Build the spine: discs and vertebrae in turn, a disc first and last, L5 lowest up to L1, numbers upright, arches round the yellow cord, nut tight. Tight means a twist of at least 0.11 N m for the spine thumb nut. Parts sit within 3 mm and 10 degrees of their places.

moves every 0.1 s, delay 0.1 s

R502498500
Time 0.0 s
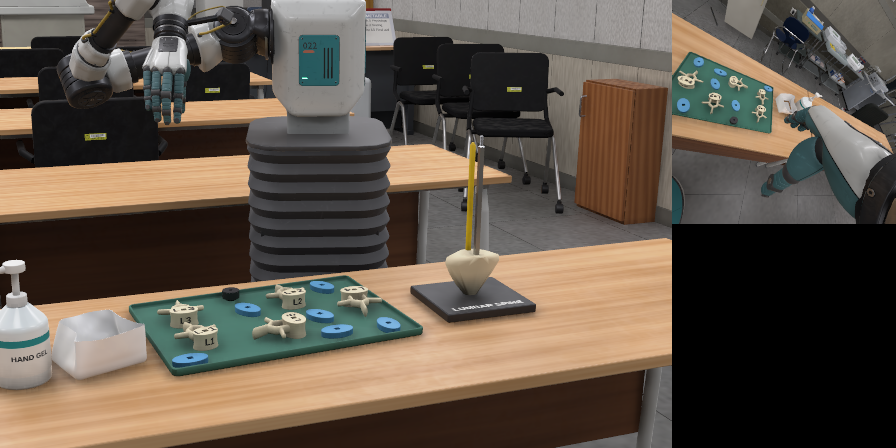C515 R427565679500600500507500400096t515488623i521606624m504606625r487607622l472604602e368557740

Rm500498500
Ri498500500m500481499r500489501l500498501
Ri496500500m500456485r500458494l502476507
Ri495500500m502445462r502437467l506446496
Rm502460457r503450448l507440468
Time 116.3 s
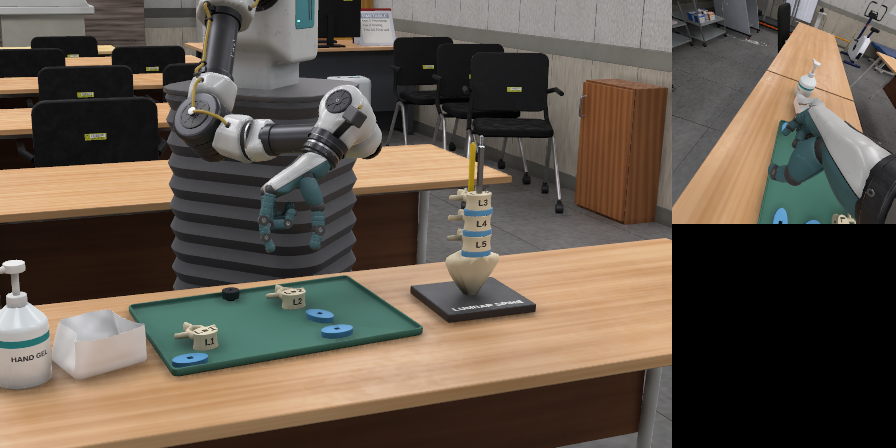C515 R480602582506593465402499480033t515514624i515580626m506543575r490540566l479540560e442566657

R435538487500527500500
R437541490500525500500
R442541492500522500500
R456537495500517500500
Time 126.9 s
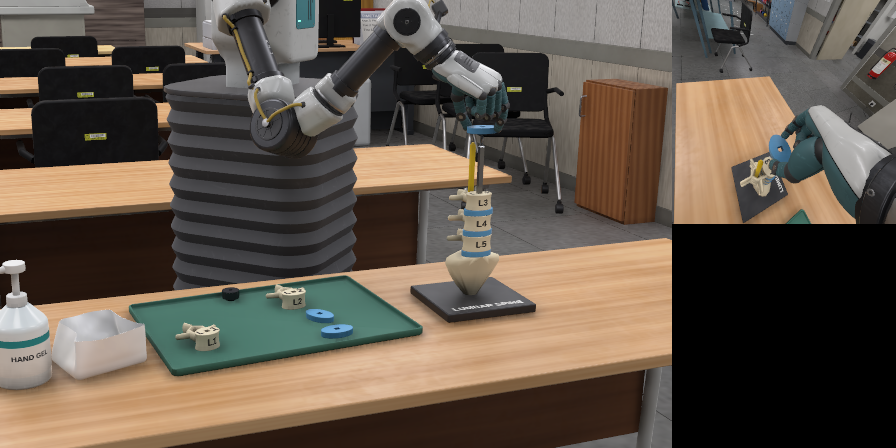C515 R562564645516593532592498460023t516520624i515573626m506543568r490542560l479540555e476570668

R500506501
R500507502
R499508502
R499509502
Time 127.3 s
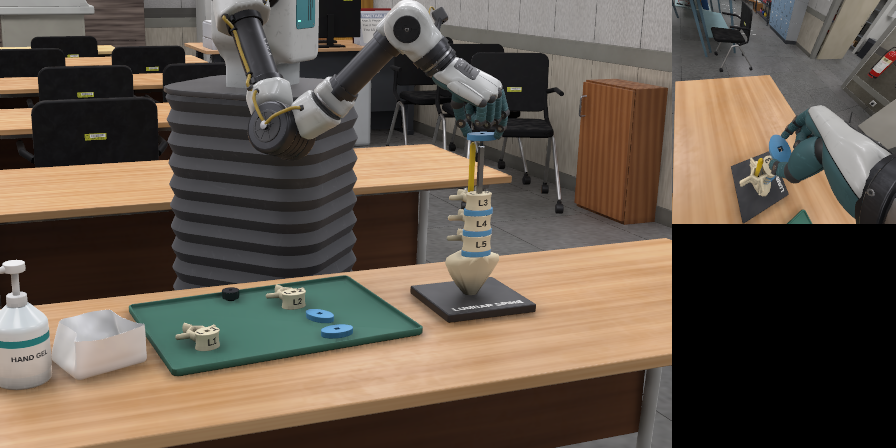C515 R562567645516593532592498460023t516520624i515573626m506543568r490542560l479540555e475571669

R499509501
R500508501
R500507501
R500504502
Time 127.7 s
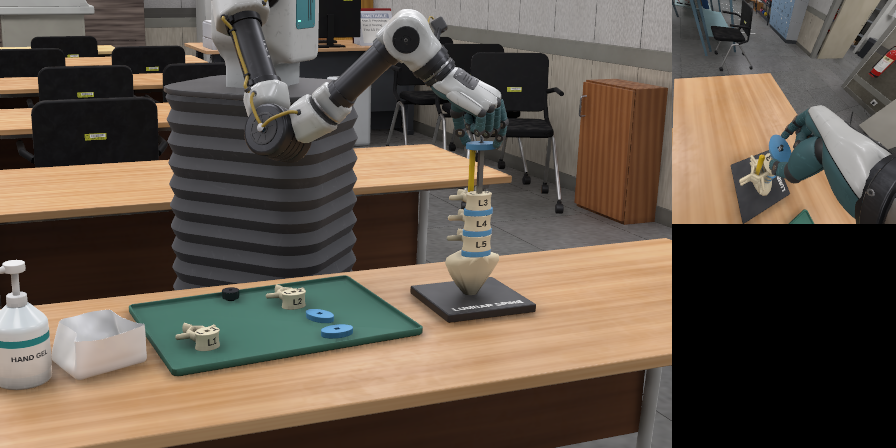C515 R562571645516593532592498460023t516520624i515573626m506543568r490542560l479540555e474573670

hold
hold
hold
R500514501
R500530501
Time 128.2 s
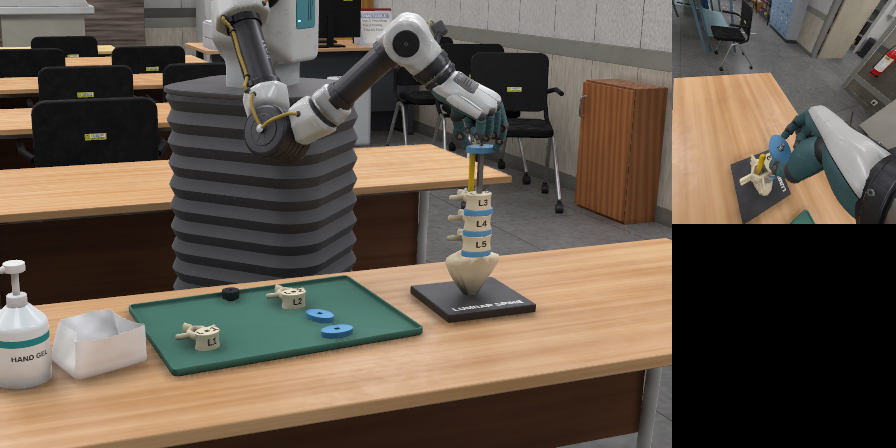C515 R562572645516593532592498460023t516520624i515573626m506543568r490542560l479540555e473573671

R499542501
R499538501
R499529501499500500500
R500519502t500504499i500496499
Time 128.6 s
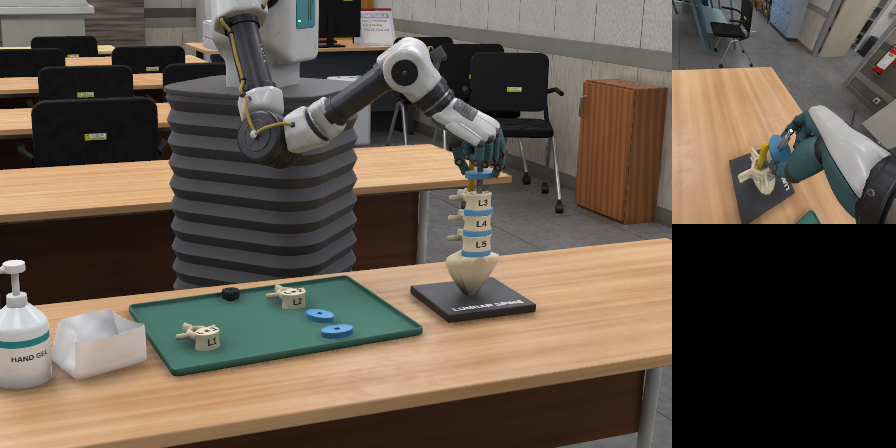C515 R562586645516593533592498460023t516520624i515573626m506543568r490542560l479540555e469577675

R500508502t500501500i500499500
Rt500499500i500501500
Rt500497500i500503500
Rt500495500i500505500
